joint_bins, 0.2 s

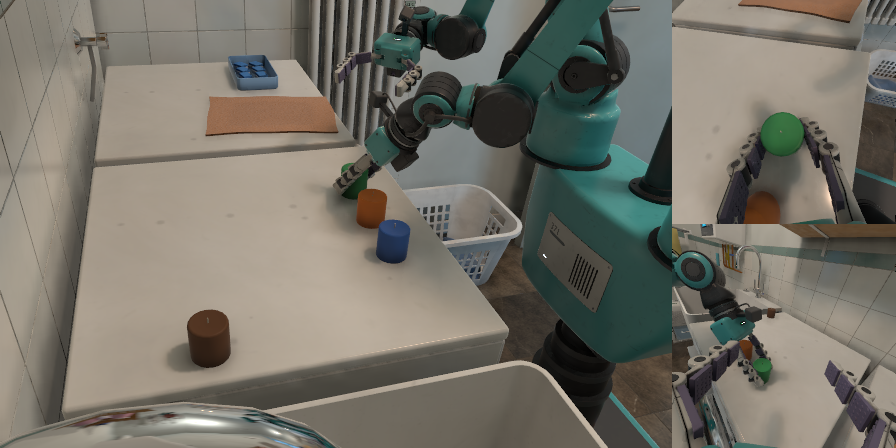R joints 58 28 162 76 102 88, 404 -318 175, 69 68 -24, 70 -72 -1, 116. L joints -37 34 156 17 56 151, 450 -222 29, 29 -53 -79, -87 -49 0, 48. Torso joints 141. Camera 769 659 534, -26 -80 -54, -96 28 5

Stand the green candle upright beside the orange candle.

128 128 128 128 128 128 255 128 129 128 128 128 128 180 128
